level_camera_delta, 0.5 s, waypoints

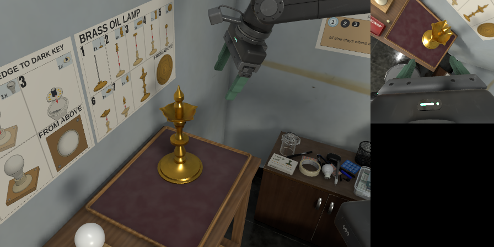R 91 347 642, -32 93 18, -18 -25 95, 90. Camera 693, 0 59 81, 100 0 0

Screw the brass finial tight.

done
